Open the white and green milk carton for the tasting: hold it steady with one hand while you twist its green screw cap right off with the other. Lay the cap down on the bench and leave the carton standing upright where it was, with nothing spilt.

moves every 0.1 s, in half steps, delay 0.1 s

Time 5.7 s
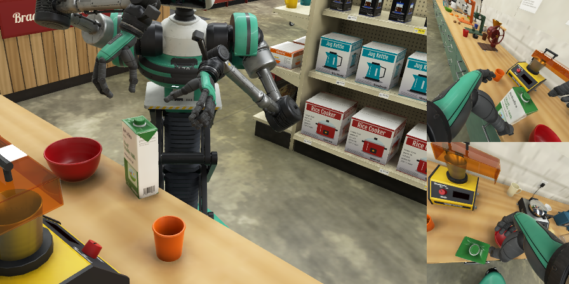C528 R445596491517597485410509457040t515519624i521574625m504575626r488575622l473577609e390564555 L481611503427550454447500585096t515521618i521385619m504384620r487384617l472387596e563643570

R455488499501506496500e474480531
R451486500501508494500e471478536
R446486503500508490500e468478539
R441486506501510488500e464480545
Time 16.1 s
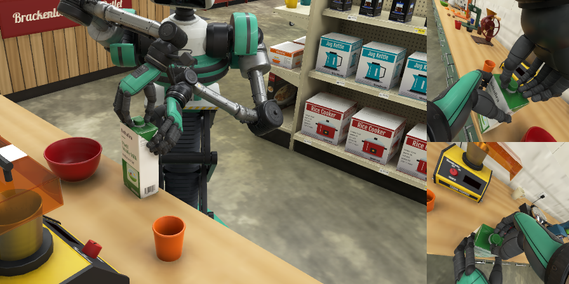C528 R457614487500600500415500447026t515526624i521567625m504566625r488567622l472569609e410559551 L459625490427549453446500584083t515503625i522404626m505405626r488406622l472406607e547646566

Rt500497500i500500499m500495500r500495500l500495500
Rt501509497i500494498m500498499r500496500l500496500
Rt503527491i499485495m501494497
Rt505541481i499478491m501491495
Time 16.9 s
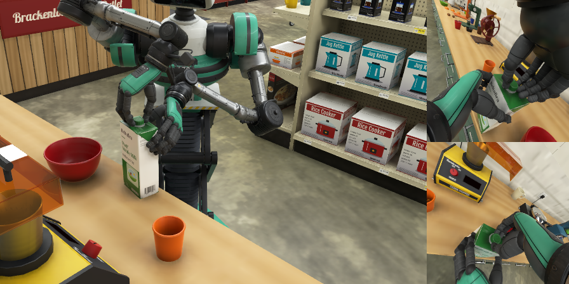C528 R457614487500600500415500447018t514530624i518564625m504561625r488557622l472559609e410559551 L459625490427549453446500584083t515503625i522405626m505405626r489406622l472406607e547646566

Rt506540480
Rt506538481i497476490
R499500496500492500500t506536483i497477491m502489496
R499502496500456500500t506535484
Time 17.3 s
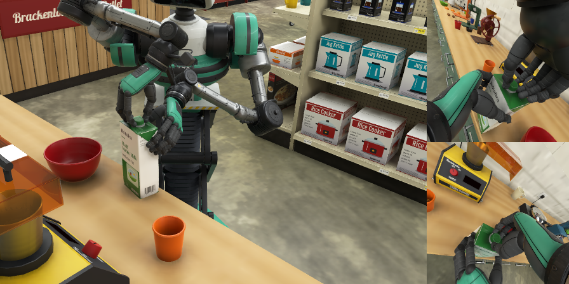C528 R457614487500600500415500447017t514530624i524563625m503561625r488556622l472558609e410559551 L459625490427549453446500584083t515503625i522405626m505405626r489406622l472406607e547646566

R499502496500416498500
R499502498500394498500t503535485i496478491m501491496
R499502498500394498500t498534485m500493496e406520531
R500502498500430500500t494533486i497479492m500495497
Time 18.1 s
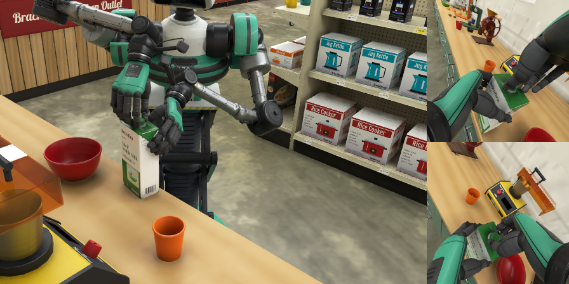C528 R457614487499600499478499402014t527533623i521565626m503557624r488556622l472558609e389561557 L459625490427549452445500583083t516503625i522404626m505405626r488406622l472406607e547646566

Rt484528488i499477492
Rt484528487i500475491
Rt483529487
Rt487529487i499476492
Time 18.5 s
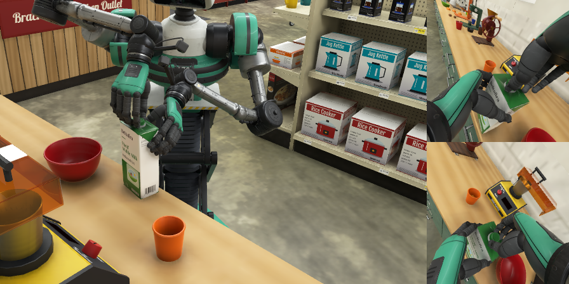C528 R456613487500600500478500402015t522531624i521566626m503558624r488556622l472558609e389561557 L459625490428549452445500583083t516503626i522404626m505405626r488406622l472406607e547646566

hold
Rt488528487i497479492
Rt488527488
hold
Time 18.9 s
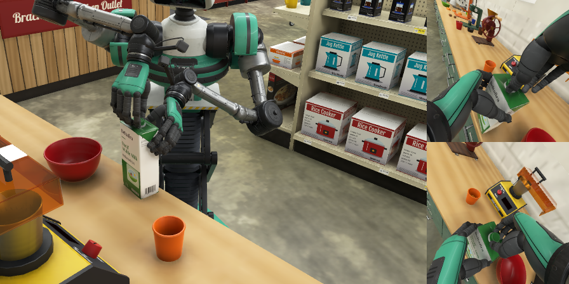C528 R457613487500600500478500402016t519531624i522566626m503559624r488556622l472558609e389561557 L459625490428549452445500583083t516503626i521404626m505405626r488406622l472406607e547646566

Rt496525489i497476491 Lt493457498
Rt515521492i497479493m500495498r500498500l500497500
Rt514512496m500495499
Rt511503500i499490496m500497499r500501500l500501500
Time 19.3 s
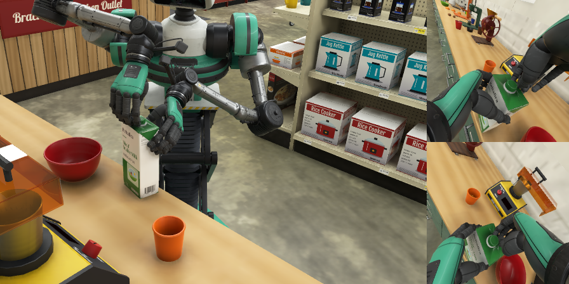C528 R456614486500600500478500402000t504551616i522557624m504557624r488555622l472557609e389562557 L460625491427549453445500584084t512504625i521405626m505405626r488406622l472406607e547646566

Rt510488506i499501500m500502500r500507500l500507500 Lt498456498m500510500
Rt508479508i500507501m500506500r500509500l501508500
Rt509476509i500508501r500508500l500508500
Rt507472509l500505500 Lt500456499i500520501
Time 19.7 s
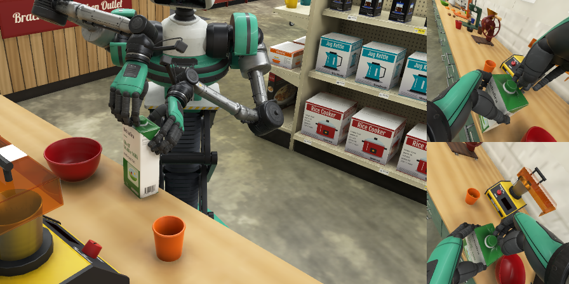C528 R456613486500600500478500402000t508550617i521561625m504562625r488562622l473563609e389562557 L460625491427549453445499584084t512504625i521405626m504405626r488406622l472406607e548646566

Rt510470508i500502500 Lt505452498i499524501r500504500
Rt512467508
Rt514465507
Rt514463506
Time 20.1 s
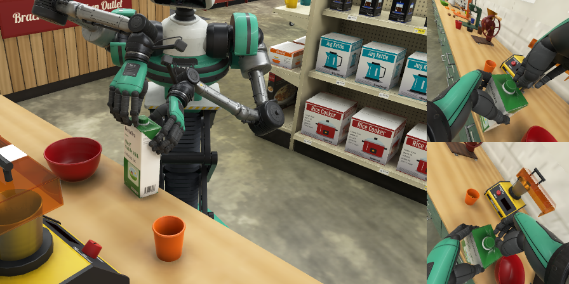C528 R455612486500600499478499402005t511544620i521564625m504564625r488565622l472567609e389561557 L461625491427549453446499584084t511504625i521405626m504405626r488405622l472406607e548646567

Rt514462505
Rt514462505
Rt515462504
Rt515460503i500501500m500501500r500501500l500501500
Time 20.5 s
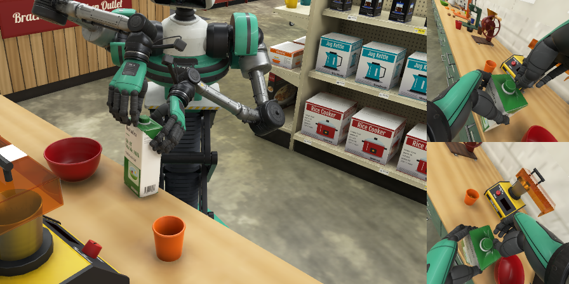C528 R455612486500600499478499402010t514539621i521564625m504564625r488565622l472567609e389561558 L461624492427549453446499584084t510504625i520405626m504405626r487405622l472406607e549646567

R512506509t515460503
R512498509t515460502
R511488507t514463501
R502478500t503495500
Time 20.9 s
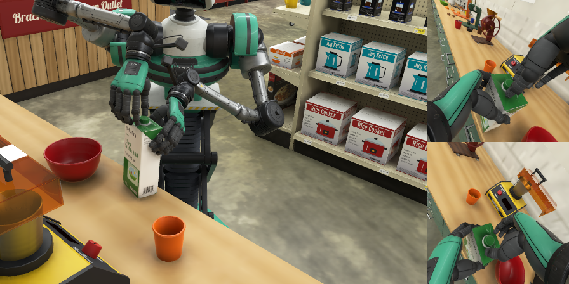C528 R456612487500600500479501402045t526505625i521565625m504565625r488565622l472568609e389561558 L460625490427549453446499584083t513503625i521405626m505405626r488405622l472406607e548646567

R500482500t489521501 Lt500453497i499525500r500506500
Rt488526500
Rt491520499 L500504500t498454497m500511499
Rt496510499
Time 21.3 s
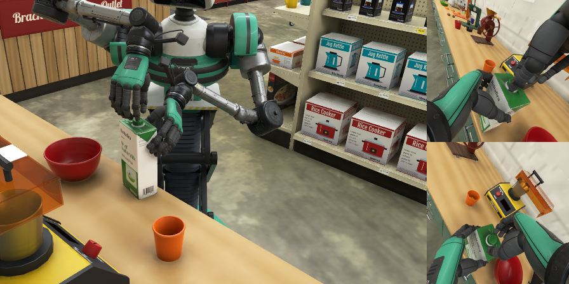C528 R457609487500600500479500402028t517522625i521565625m504565625r488566622l472568609e389560558 L459626490427550453446500584083t515502625i521405626m505405626r488405622l472406607e547646566

R500500500t499499499i500505500m500505500r500505500l500505500 Lt497465500i499519501m500509500r500505500
R500492500t500493500i500509500m500509500r500509500l500509500 L500500500t499488501i500506501m500503500r500502500
R500486500500508500500 L502498500t500501500i500499500m500499500r500499500
R500488500500544500500m500505500 Lt500501500i500499500m500499500r500499500l500498500
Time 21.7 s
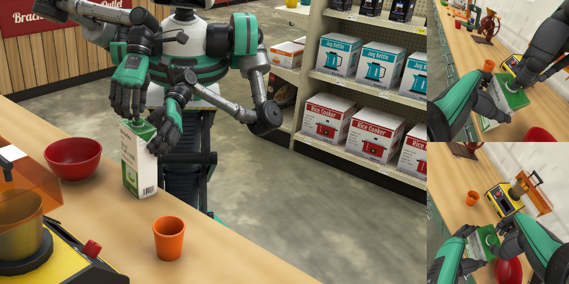C528 R456608487500600500478500402034t515522624i521572625m504571625r487572622l472574609e390560558 L459626490427550453445500584085t515504625i521404626m505404626r488405622l472406607e547646566

R500496500500584500500 L500498500t500501500i500499500m500498500r500498500l500497499
R502498499500606502500 Li500498500m500498500r500497500
R502500499500604502500e601488475 Lt500503499i500495500m500493500r500493500l500495498
R502500500500566502500 Lt500510496i500489497m500489499r500489499l500492496
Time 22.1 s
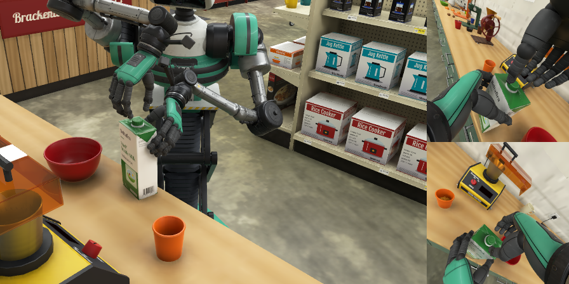C528 R457607487501600500428501431040t515520625i521574625m504574625r488574622l472576609e402557554 L459625490427550453445500584091t515507625i521400625m505401626r488401622l472403606e547646566

R500500502500526502500 Lt499512495i500490496m500491498r500490498l500491495
Lt499507496l500495497
Lt500501500i500497499l500496497
Lt500498501i501496498m499499500
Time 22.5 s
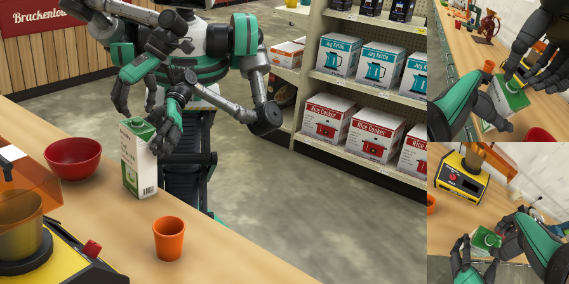C528 R456607487500600500415500447040t515520625i521574625m504575625r488574622l472576609e410556553 L459625490427550453445500584096t515517620i521392623m505391624r488390620l472394601e547646566

hold
Li500499499
hold
Li500498498
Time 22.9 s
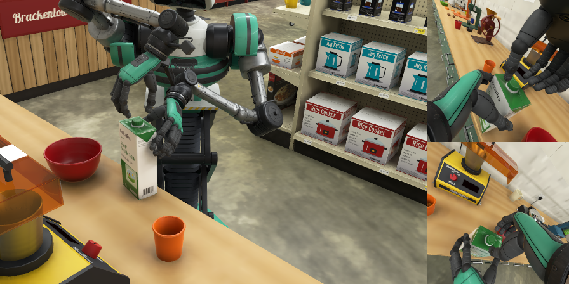C528 R457607487500600500415500447040t515520625i521574625m504575625r488574622l472576609e410556552 L459625490427550453445500584096t515515621i521393624m504390624r488390620l472392600e547646566

R500498502 L498500501i500497497
Li501496496
Li500497497
Li500499500
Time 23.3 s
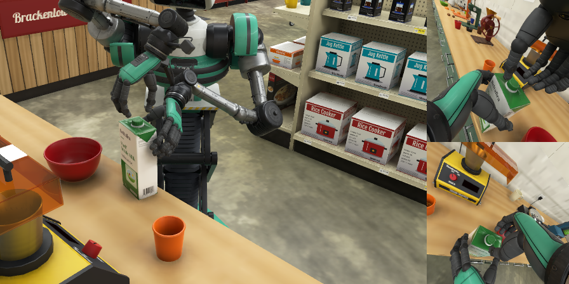C528 R457607487500600500415500447040t515520625i521574625m504575625r488574622l472576609e410556553 L459625490427550453446500584096t515516621i521391622m504390624r488390620l472392600e547646566

Li500501502
R498504500 L498498500500494500500
R497514495 L490496498500486500500
R497516495 L488494497498484500500t500495502i500504502m500507501r500505502l500505504
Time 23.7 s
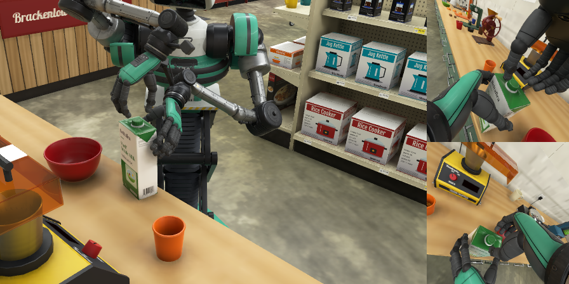C528 R456607487500600500415500447040t515520625i521574625m504575625r488574622l472576609e410556553 L459625490429550451443500582096t515515621i521391622m504390624r488390620l472392600e546646566

L492496498t500490503i500509503m500513501r500510502l500509506
L498498500500498500500t500490503i500512503m500512501r500511501l500509505
Lt500492501i500498499m500511500r500511500l500507504
Lt500505498m500505500r500505500l500507503
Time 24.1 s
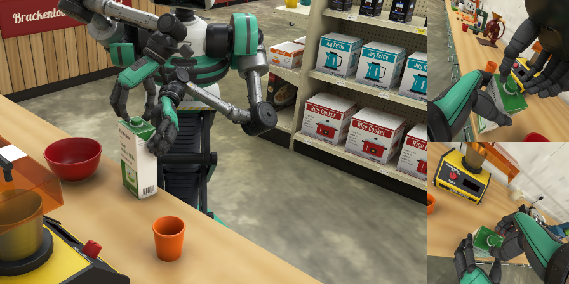C528 R456609486500600500415500447040t515520625i521574625m504575625r488574622l472576609e410557552 L458625489431550447439500579091t515507624i521400625m504403625r488401621l472402605e542646565

L500500500t500507498i500504501m501500500r500505500l500502501
Lt501489502i499516503m500504500r500503501l500502501
Lt501468503i499525503m500509500r500505501
Lt502454500i499526501m500513499r500507501
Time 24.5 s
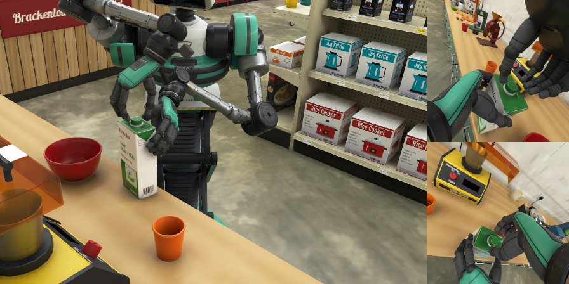C528 R456609486500600500415500447040t515520625i521574625m504575625r488574622l472576609e410557552 L458625489431549447439500579091t515509623i521402626m504405625r488405621l472405607e542646565

Li500522501m500513499
Lt501452499i500528498m500520498r500507500l501504501
Ll501507502
Lr501508500l500506501
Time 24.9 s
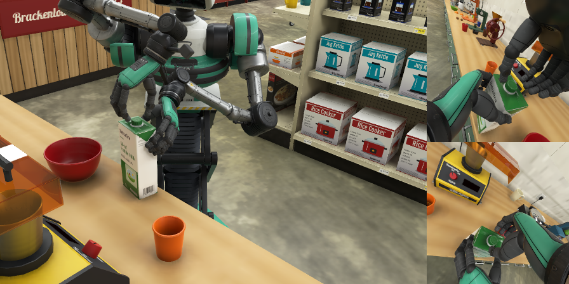C528 R456609486500600500415500447040t515520625i521574625m504575625r488574622l472576609e410557552 L458625489431550447439500579082t516504624i521407626m504406625r487406622l472407608e542646565

Lt500452498m501519498
hold
R498504501 L498502501
R497510503 L498508500
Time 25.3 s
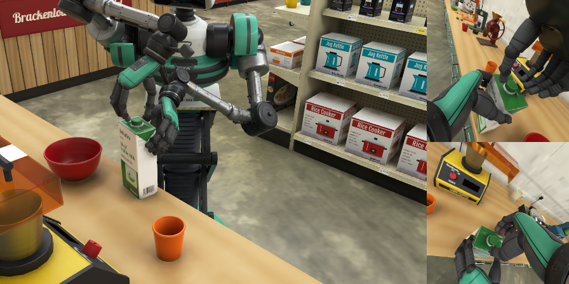C528 R456609486500600500415500447040t515520625i521574625m504575625r488574622l472576609e410557552 L458625489431550447439500579082t516504625i521407625m504407625r488406622l472413609e542646565

R495516503 L500510500
R498518501 L500510500
R498516500 Lt497453498
R499512498
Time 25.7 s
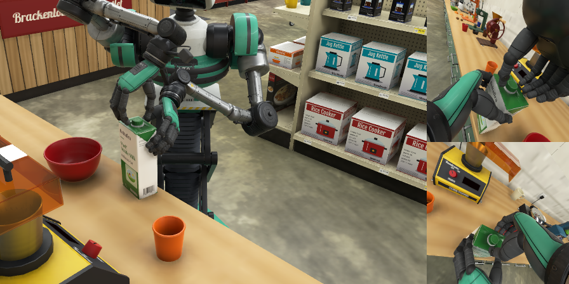C528 R456612487500600500415500447040t515520625i521574625m504575625r488574622l472576609e409558552 L458625489431549447439500579082t517504625i521407625m504407625r488406622l472413609e543646565

R499508498
R500504500
hold
Lt495453498
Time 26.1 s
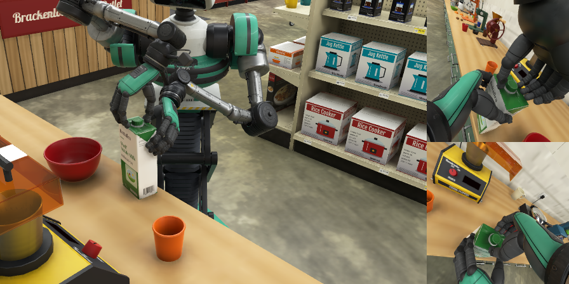C528 R456614487500600500415500447040t515520625i521574625m504575625r488574622l472576609e409558551 L458625489431549447439500579082t517504625i521407625m504407625r488406622l472413609e543646565

hold
hold
hold
R500500498t500507500i500495500m500495500r500494500l500494500
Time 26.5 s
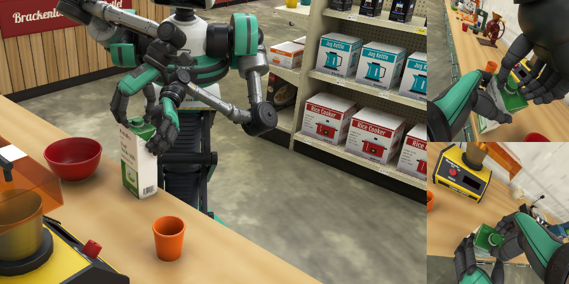C528 R456614487500600500415500447040t515520625i521574625m504575625r488574622l472576609e409558551 L458625489431549447439500579082t517504625i521407625m504407625r488406622l472413609e542646565

Ri500489500m500489500r500489500l500489500
R500500500t500507500m500489500r500494500l500493500 Lt494454498
Rt500505500i500495500m500495500r500495500l501495500
Rt500506498i499498499r500495500l501496500
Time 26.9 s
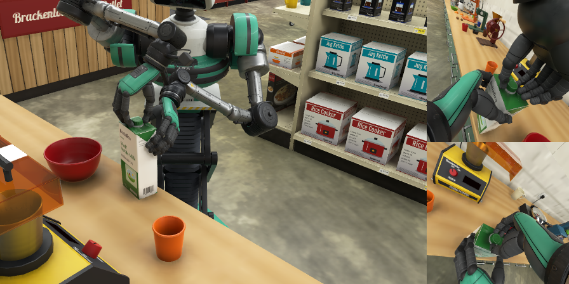C528 R456614487500600500415500447023t515526625i522565626m504564625r487566622l472568609e409558551 L458625489431549447439500579082t517504625i521407625m504407625r488406622l472413609e542646565

Rt501519494i499490497m500497498l500495500
Rt503529489i499484495m501493497l500497500
Rt503527490i499484495
Ri499483494m501493497r500498500l500498500
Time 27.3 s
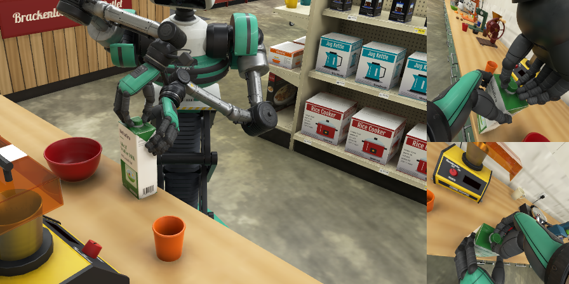C528 R456614487500600500415500447019t515530624i521566625m504563624r488561622l472563609e409558551 L458625489431549447439500579082t516504625i521407625m504407625r488406622l472413609e542646565

Rt503522492i499484495m500494498
Rt502514496i500488497m500496499 Lt493454498r500508500
Rt502513496i500491497
Rt501512497i499491498m500497499
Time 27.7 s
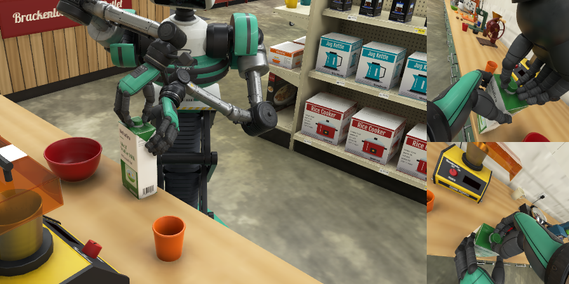C528 R456614487500600500415500447019t515530624i521565625m504563625r488559622l472561609e409558551 L458625489431549447439500579082t516504625i521407625m504407625r488406622l472413609e542646565

Rt501511497m500498499
Rt501510497i499492498
R499500498
Rt501509498i500493498
hold
Rt502511498 Lt492455498m501519498
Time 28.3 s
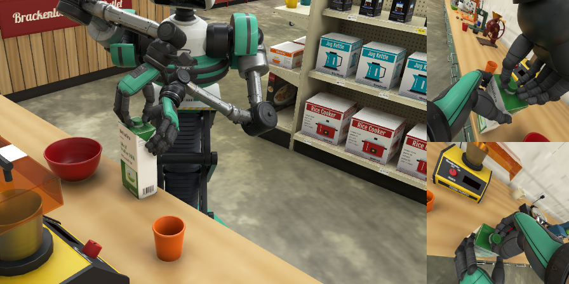C528 R456614487500600500415500447020t515528624i521565625m504563625r488559622l472561609e409558551 L458625489431549447439500579082t516504625i521407625m504407625r488406621l472413609e542646565

Rt502511497
R500500498500494500500t502512497i499493498
R499500498500456500500t502513497i499492498
R499500498500414498500
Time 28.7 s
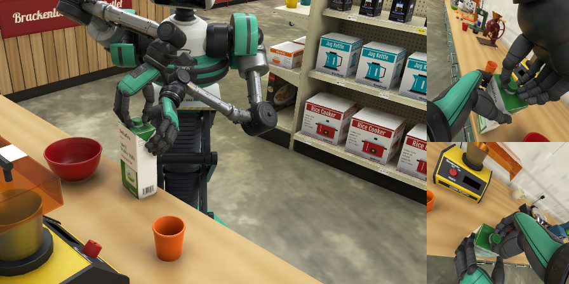C528 R456614487500600500415500447020t515529624i522565625m504563625r488559622l472561609e409558551 L458625489431549447439499579082t516504625i521407625m505407625r488406621l472413609e542646565

R498500500500392498500t501514496i500491497e402508532
R498500500500388500500t499516495i500491497m500497499
R500502500500386500500t496517494i500490497
R500502500500386498500t494517494m501496498
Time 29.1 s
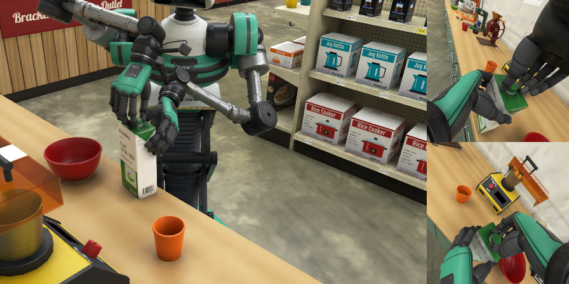C528 R456614487500600500461500408018t520530624i521563625m504563625r488559622l472561609e391560557 L457625489431549447439499579082t515504625i521407625m505407625r488406621l472413609e542646565

R497500497500388498500t492516494i499491497m501494498
R495500497499396498500t491515495
R495498495499432498500t490513495m501493498e476530504
R495498495499472498500t489511496i500496499
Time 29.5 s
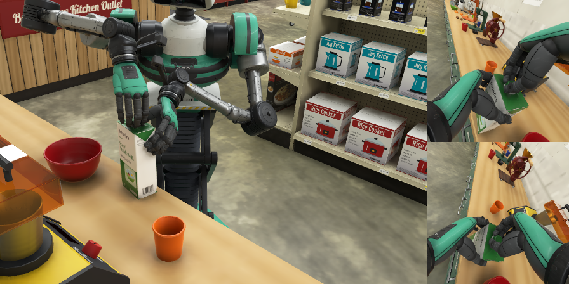C528 R457614487499600500547500412010t523535623i521558623m503563624r488559622l472561609e378571560 L457625489431549447439500579082t515504625i522407625m505407625r488406621l472413609e542646565

Rt488509497i500498500
Rt494511496i500497499m500496499r500498500l500499500
Rt494510496i500497499
R493498494t494505498i500501500m500499499r500502500l500502500 L504510501
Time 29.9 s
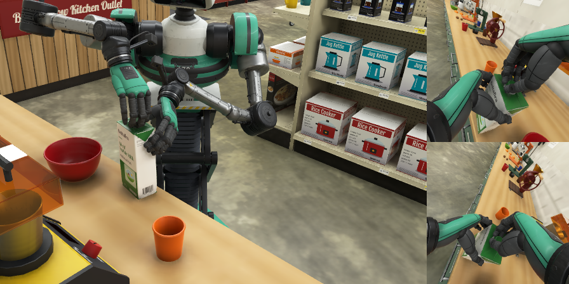C528 R457614487500600499557499418008t523537623i521557623m504563625r488559622l472561609e377572561 L457625489431549447439500579082t516504625i522407625m505407625r488406621l472413609e542646565

Rt492493501i500509502m500505500r500510500l500510500
Rt492484502i500515502m500510501r500515500l500513500
Rt491483502i500514502m500510501r500513500l500513500
R495500497t490485501i500508500
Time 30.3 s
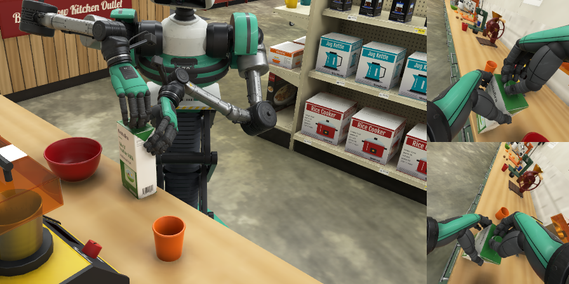C528 R456614487500600499557499418021t522531623i521566625m504568625r487567622l472569609e377572561 L457625489431549447439500579082t515504625i522407625m505407625r488406621l472413609e542646565

R498502500502500500500t496494500
Rt500499500 Lt493456498r500509501
Rt501502500
Rt501502500
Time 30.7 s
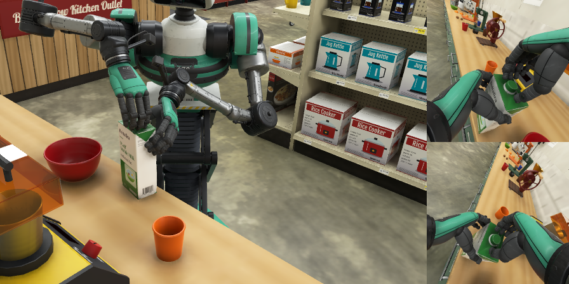C528 R456614487500600500557500418041t514518624i521573625m504574626r487574622l472577609e377572561 L457625489431549447439499579082t515504625i521407625m505407625r488406621l472413609e542646565

R500500498500504500500
R500500498500538500500
R500502500502580500500
R500500500502604500500
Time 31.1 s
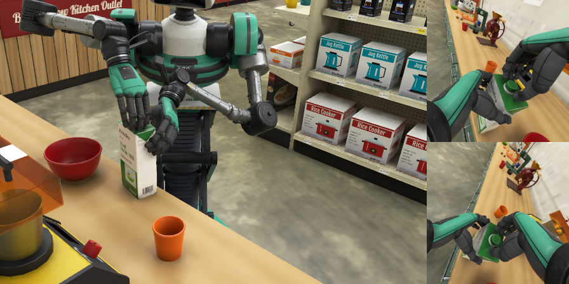C528 R456614486500600500549500413039t514519624i521574625m504574626r487574622l472577609e377571561 L457625489431549447439499579082t515504625i521407625m505407625r488406622l472413609e542646565

R500500500500612502500e568444484
R499502498500612502500
R499500498500614502500
R500500498500614502500
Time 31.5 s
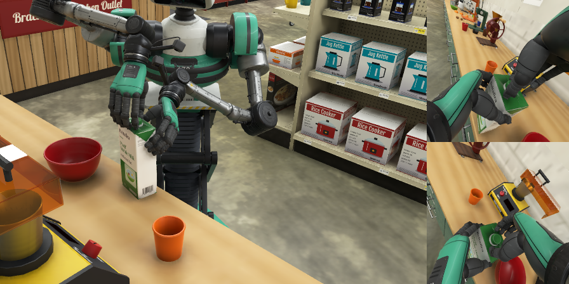C528 R456614487501600500474501403039t515519624i521574625m504574625r487574622l472577609e390561557 L458625489431549447439499579082t515505625i521407625m505407625r488406622l472413609e542646565

R500500498499610504500
R502500500501576502500e577494482
R502500500501534502500 Lt494456499i500527499m500519499r500508500
hold
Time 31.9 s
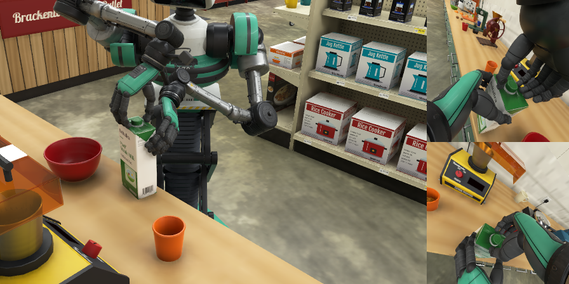C528 R456614487501600500417500444039t515519624i521574625m504574625r487574622l472577609e408558552 L458625489431549447439499579082t515505625i521407625m505407625r488406622l472413609e542646565

hold
R496502501
R495502503t500503500i500498500m500497500r500496500l500498500
Rt500508500i500492500m500491500r500491500l500492500
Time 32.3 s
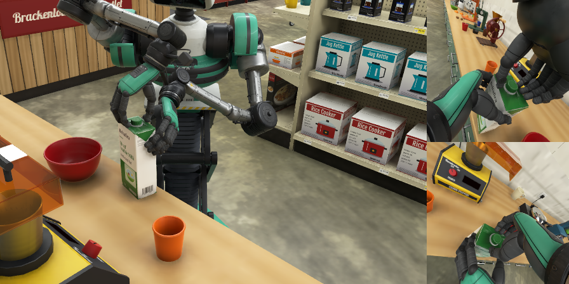C528 R456614487500600500415500447039t515519624i521574625m504574625r487574622l472577609e409558551 L458625489431549447439499579082t515505625i522408626m505407626r488407622l472413609e542646565

Rt500512500i500489500m500487500r500487500l500488500
Rt500511500i500489500m500487500r500487499l500488500
Rt500505500i500493500m500494499r500493499l501494500
Rt501502499i500498499m501499499r500496500l501494500 Lt495456499m499518498
